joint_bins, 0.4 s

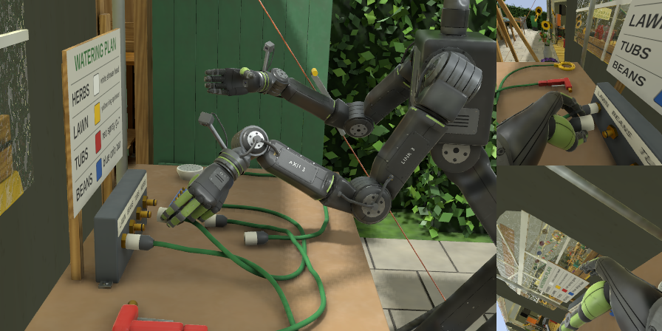R joints 36 26 -22 93 97 -35 46, 581 -66 310, -1 99 16, 100 1 -3, 96, tips 15 -12 123, 21 106 124, 4 106 125, -13 107 122, -28 104 102. L joints 28 12 13 90 -26 -73 91, 598 478 109, 69 6 -72, 8 -100 0, 22, tips 14 -30 124, 25 -66 125, 6 -67 126, -10 -43 56, -22 -42 51. Torso joints 414. Camera 265 1732 600, 14 -95 -28, -99 -15 3

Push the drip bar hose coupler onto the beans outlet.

128 128 128 128 128 128 128 255 128 128 128 128 128 128 128 128 128 128 128 128 128 128 128 130 131 109 104 123 138 155 19 129 131 130 128 126 129 128 127 128 128 128 128 128 128 128 128
